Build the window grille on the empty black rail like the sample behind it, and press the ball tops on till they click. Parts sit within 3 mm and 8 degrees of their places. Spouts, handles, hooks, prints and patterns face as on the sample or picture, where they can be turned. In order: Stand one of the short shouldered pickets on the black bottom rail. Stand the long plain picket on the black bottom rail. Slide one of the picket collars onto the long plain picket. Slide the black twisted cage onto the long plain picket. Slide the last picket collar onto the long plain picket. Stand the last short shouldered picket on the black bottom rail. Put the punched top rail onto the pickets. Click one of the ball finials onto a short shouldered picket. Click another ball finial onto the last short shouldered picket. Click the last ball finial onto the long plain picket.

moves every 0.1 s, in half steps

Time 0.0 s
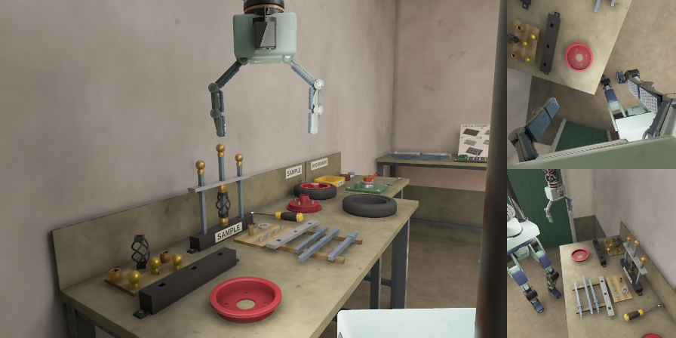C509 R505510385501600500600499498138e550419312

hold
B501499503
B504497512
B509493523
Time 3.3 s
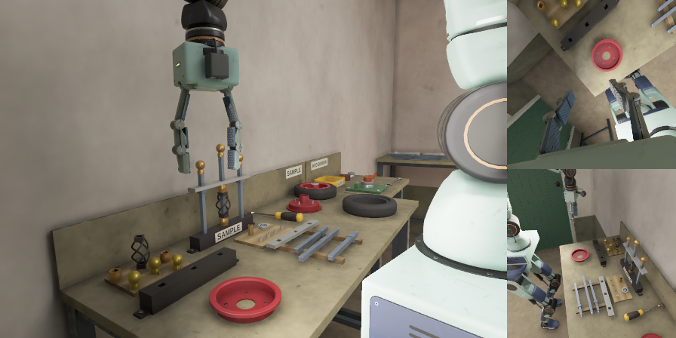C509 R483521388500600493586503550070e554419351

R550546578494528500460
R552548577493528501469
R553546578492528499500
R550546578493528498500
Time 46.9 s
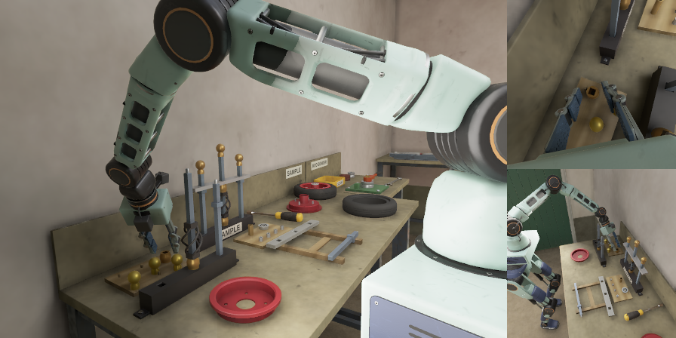C509 R441583448503582557600499497046e486473353

R501534510
R501526507
R501514504
hold
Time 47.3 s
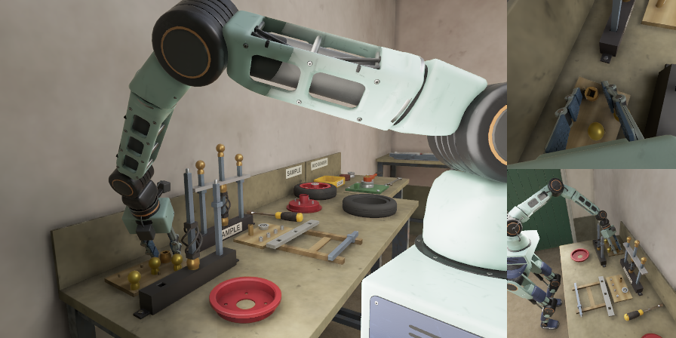C509 R441588450503582557600499497046e485477355

hold
R500500500500500500460
R500500500500500500460
R500500500500500500460
R500500500500500500461
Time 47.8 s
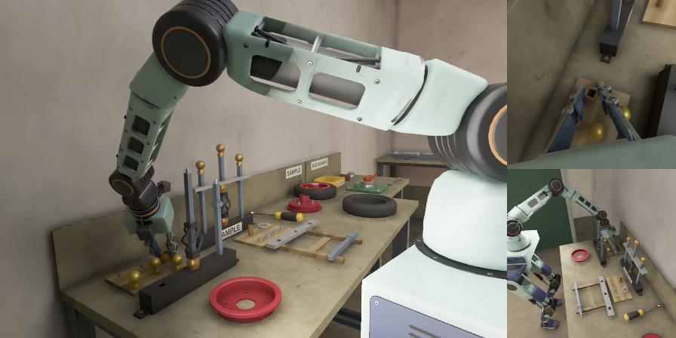C509 R441588450503582557600499497028e485477355

hold
hold
hold
hold
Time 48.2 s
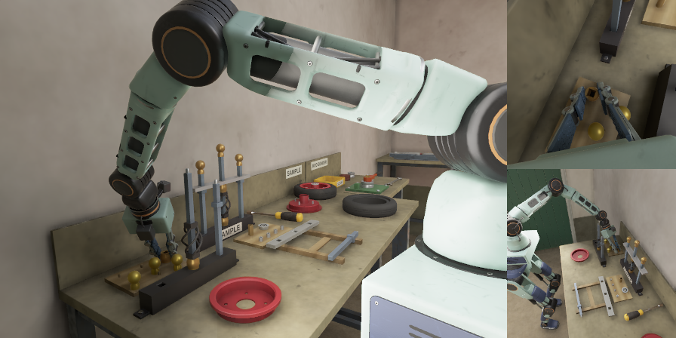C509 R441588450503582557600499497027e485477355

hold
hold
R500484500
R502462499
R503438495
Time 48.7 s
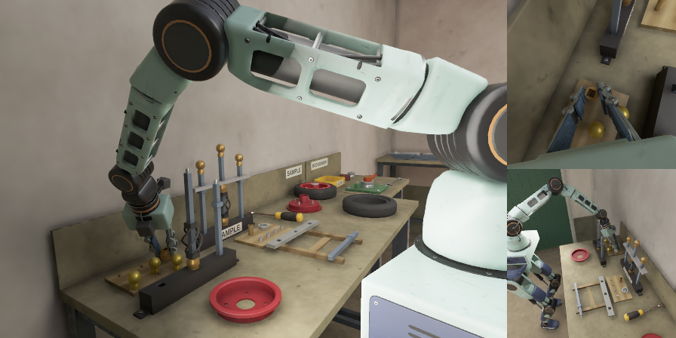C509 R441584449502582557600499497027e486474355

R506422492
R511410488
R514402483
R517400480
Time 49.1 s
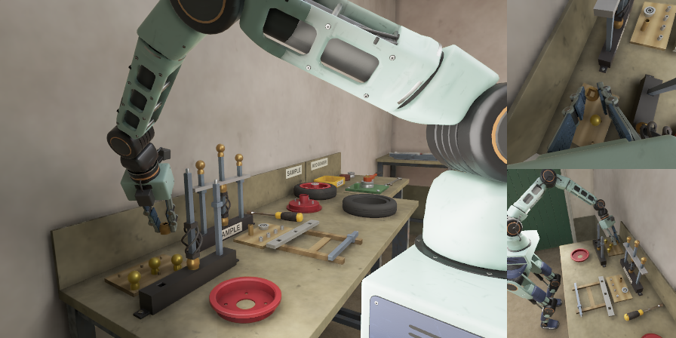C509 R443565447502582557600499497027e492461351

R517400480
R520402478
R523404475
R528406468
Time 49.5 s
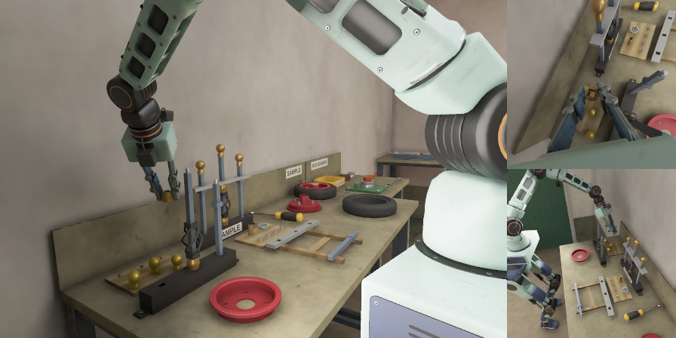C509 R447543442502582557600499498027e502447345

R531412463
R539420454499500498500
R545428448
R547442447
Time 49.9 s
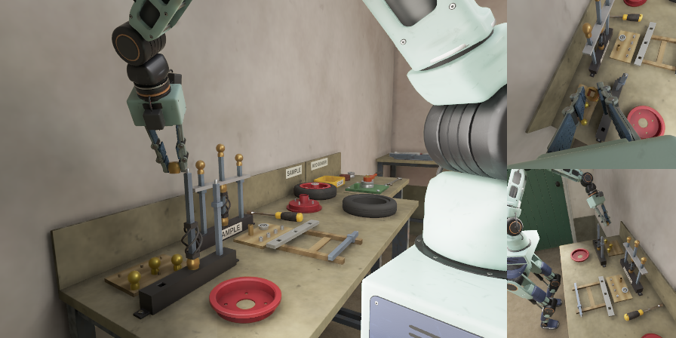C509 R455524432502582557600499498027e517434338

R545458448
R533482464
R520502478
R507508489
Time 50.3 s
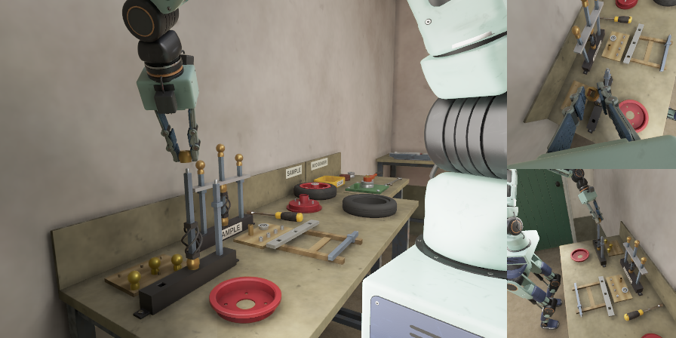C509 R462519424502582558600499498027e527429334

hold
hold
hold
R500502500
R501506502
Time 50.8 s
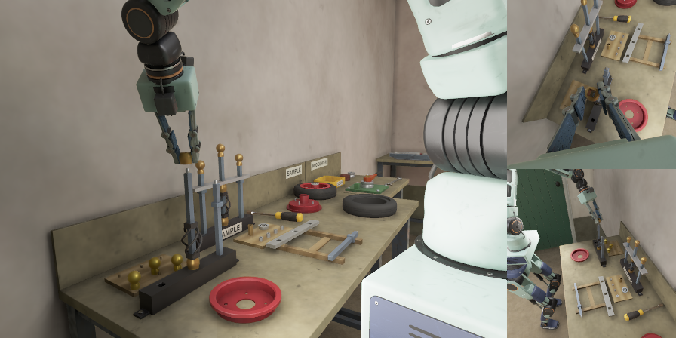C509 R463519423502582558600499498027e527429334

R501510502
R503510500
R502510499
R500510500
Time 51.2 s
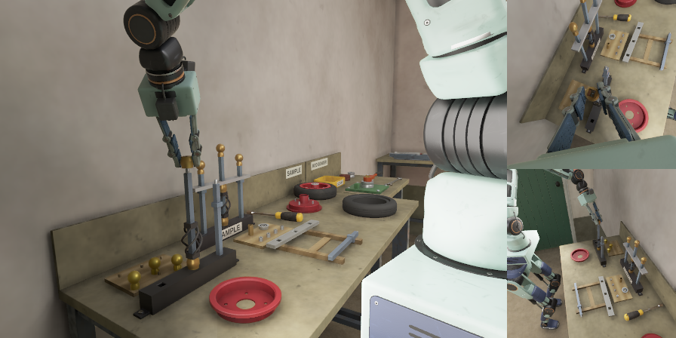C509 R463522423502582558600499498027e526429334

R500512500
R500510500
R500510500
R500510500
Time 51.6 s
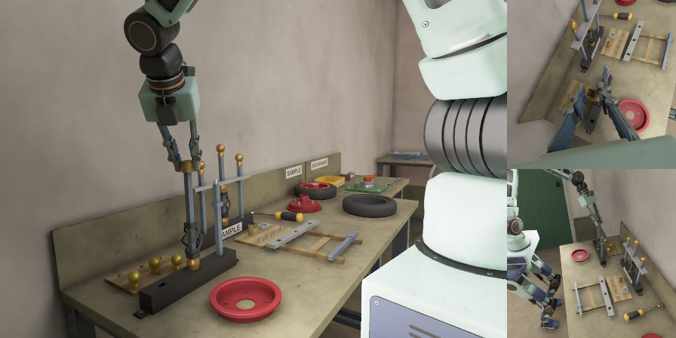C509 R463524424502582558600499498027e525430334

R500510500
R500510500
R500508500
hold
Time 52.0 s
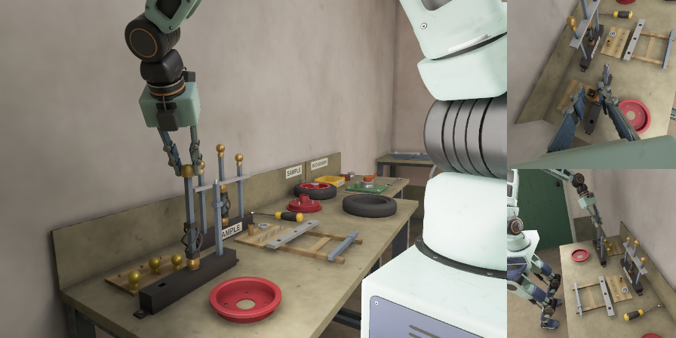C509 R463527424502582558600499498027e524430333

hold
hold
R500516500
R500534500
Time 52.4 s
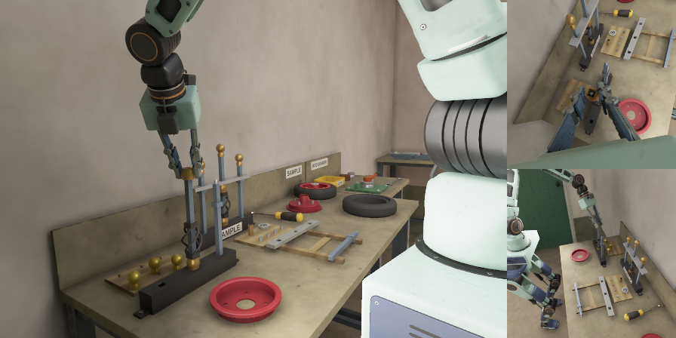C509 R463529424502582557600499498027e523431333

R499552498
R499564498
R500570500
R500570500
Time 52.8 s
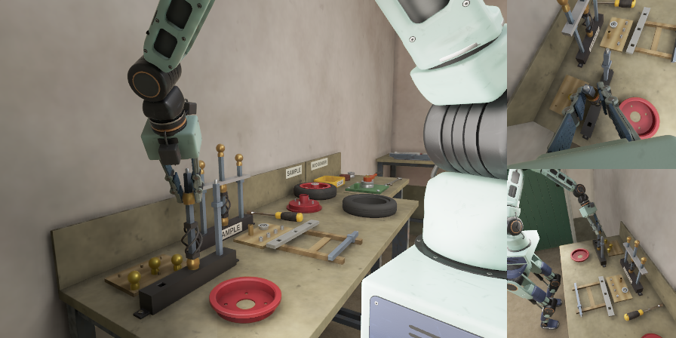C509 R463544424503582558600498497027e515436332

R499556498
R502540499
R502526499
R500516500
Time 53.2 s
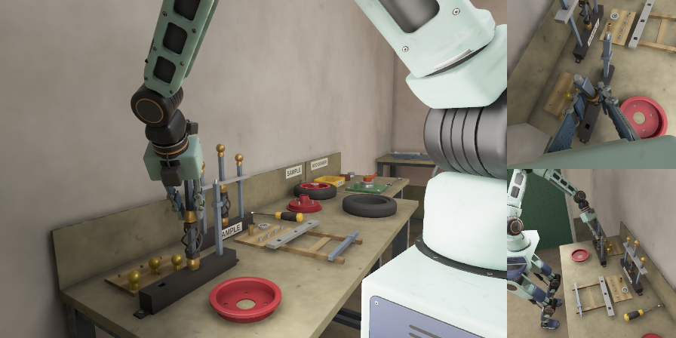C509 R463552423502582557600499498027e510440332

hold
R500502500
hold
hold
R500502500499500498519
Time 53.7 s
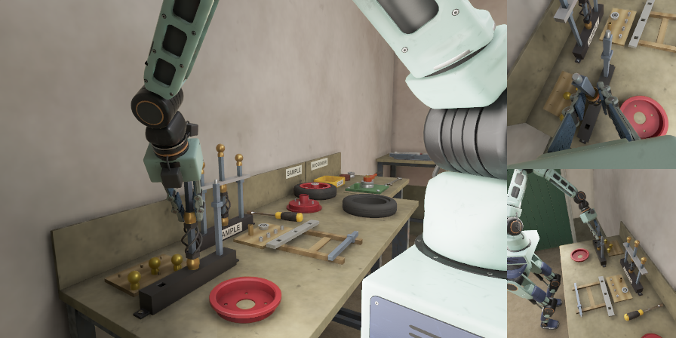C509 R463552424502582557600499498027e510441332

hold
R500500500
hold
hold
hold
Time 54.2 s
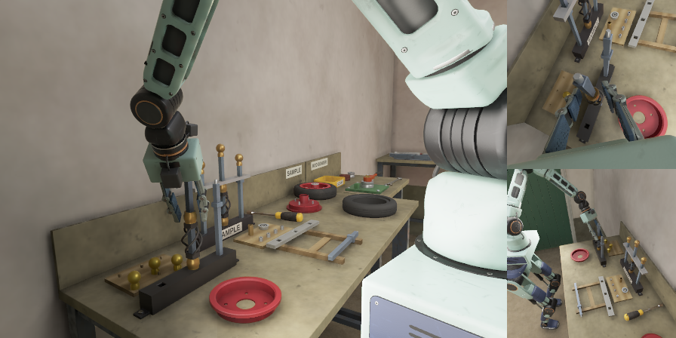C509 R463553423503582557600498498046e509441333

R499494493
R499484477
R501470457
R506456440498500501500
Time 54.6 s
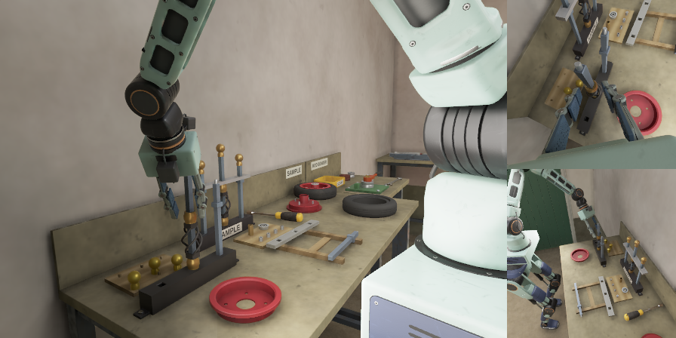C509 R463548417502582557600498498046e513439330

R533462449493504504481
R570488480484510506500
R596510511477514507500
R604520524474516506500
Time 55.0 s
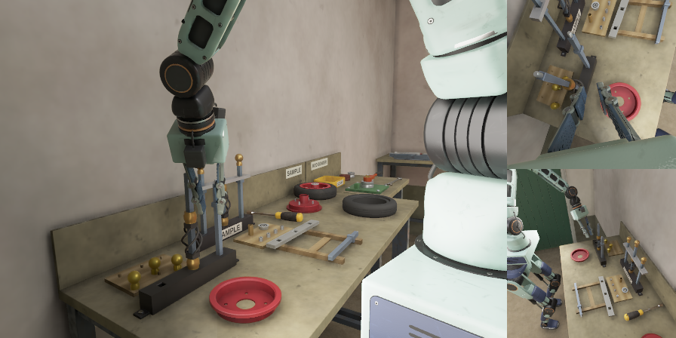C509 R479546414502589546599503490027e527429333

R603524528477514507500
R598524532477514507500
R596524539474516506500
R594526543474514506500
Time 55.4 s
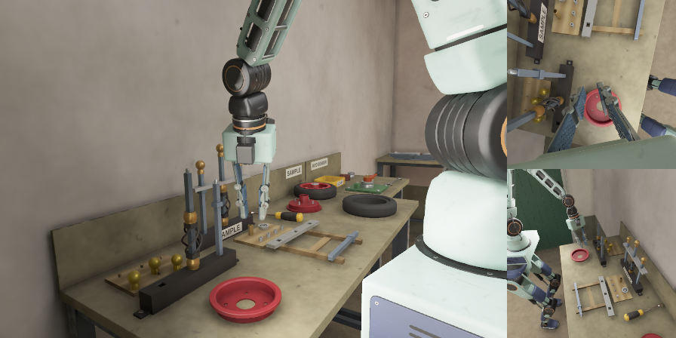C509 R501551422501596528597505478027e537423347

R593526547475514508500
R591526551477516507500
R588526557477514507500
R587528560475514508500
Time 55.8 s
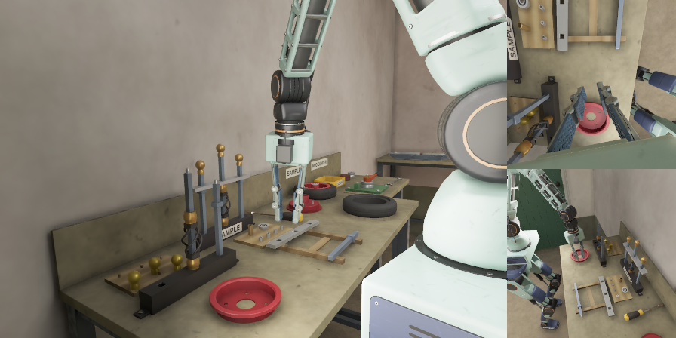C509 R521557433498600509594505467027e540425363

R587528562475514508500
R584528562477514507500
R581528565478514508500
R581526565478516508500
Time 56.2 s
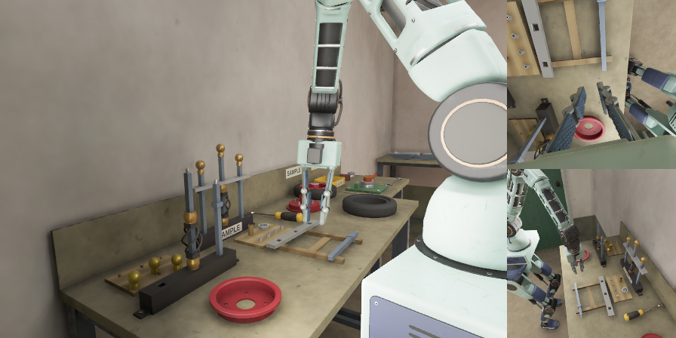C509 R539564447491599491589504455027e540433385

R583528566477516507500
R581528565477514507500
R576532561480514507500
R567538554482512507500
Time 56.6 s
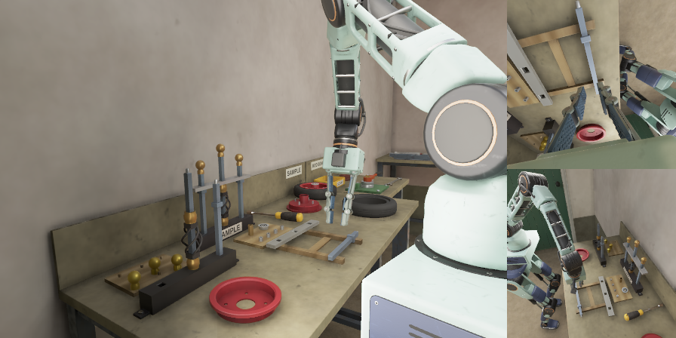C509 R556570460484595475584500445027e546448407

R548540538488508505500
R525538520494504502500
R508528506
hold
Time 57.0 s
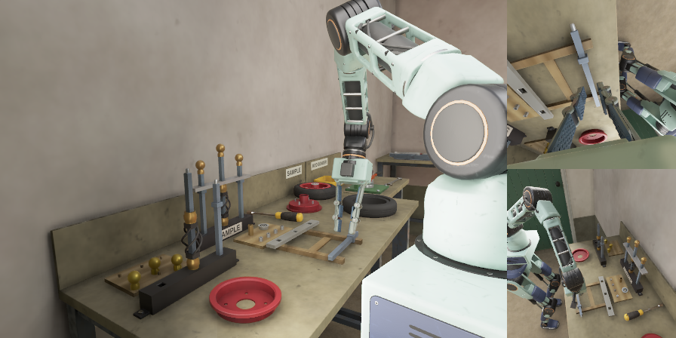C509 R561578464481594470582499443027e551459417

hold
hold
hold
R500514500
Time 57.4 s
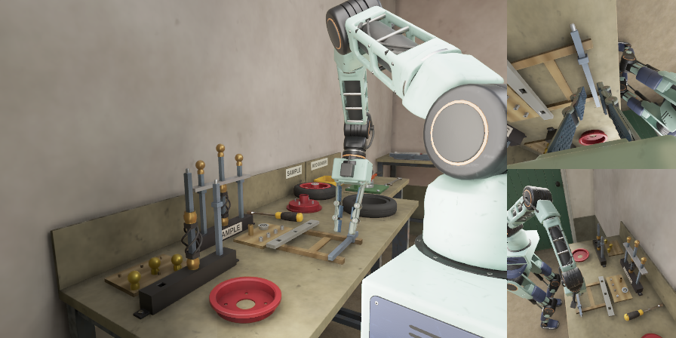C509 R561578464481594471582499443027e551458417

R500528500e492518509
R500534500
R500536500
R500532500
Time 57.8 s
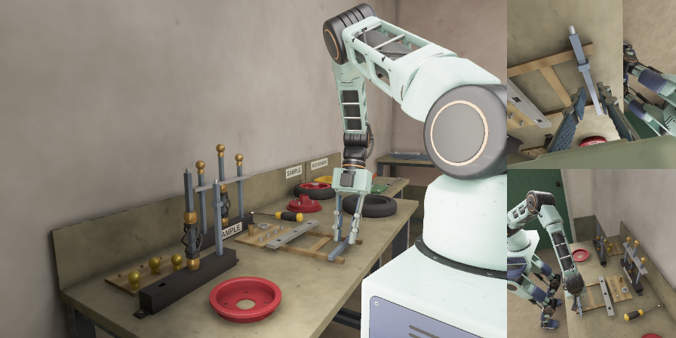C509 R561585464481594471582499443027e550462420

R500526500
R500514500
hold
hold
R500500500500500500473
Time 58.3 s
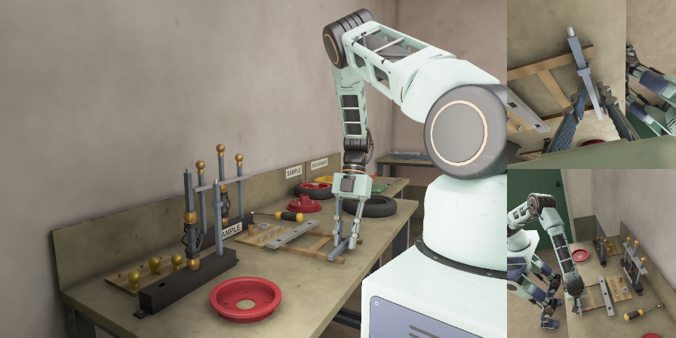C509 R561588464481594471582499443027e550464421

hold
hold
hold
hold
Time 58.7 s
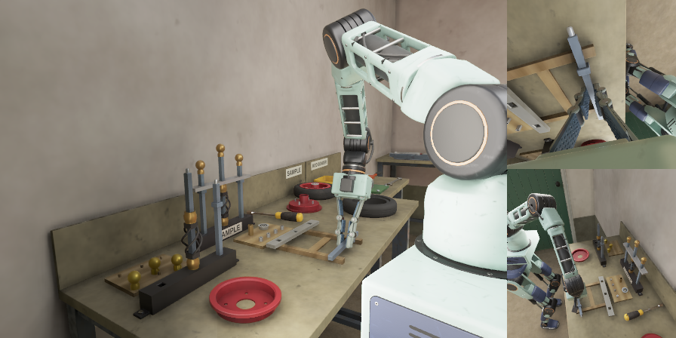C509 R561588464481594471582499443012e550465421

hold
hold
hold
R500482500
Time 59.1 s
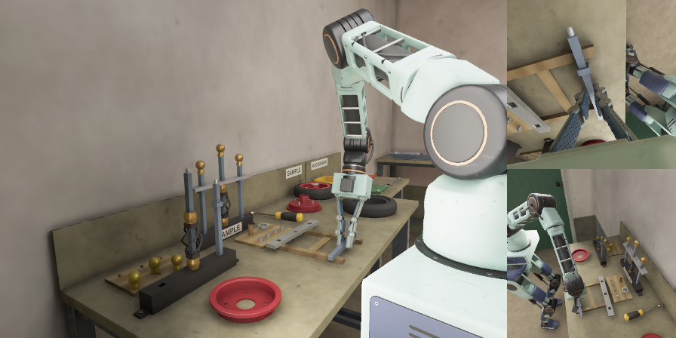C509 R561588464481594471582499443011e550464421

R496462495502500499500
R483444483508500494500
R466434469514500488500
R449436452521500485500
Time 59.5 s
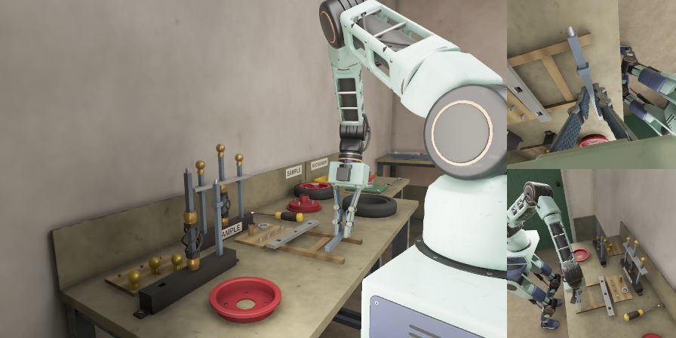C509 R557578460486596477582499443011e546453412

R438444440524500482500
R433448434527500480500
R430450436527500480500
R427458439527500480500
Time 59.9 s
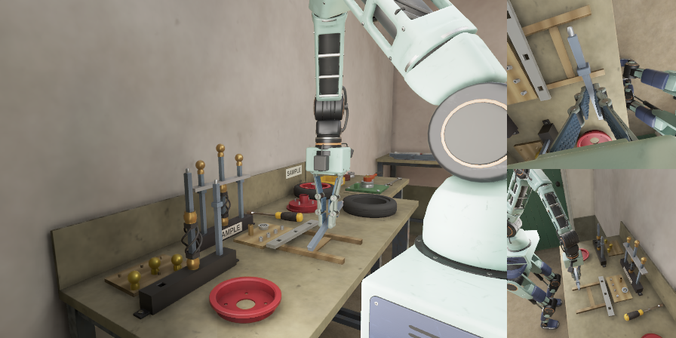C509 R543566447500600498582499443011e536435385

R421464444527500480500e470462384
R415468446527500480500e477474396
R412472449527500480500e476486407
R409476451527500480500e463500413
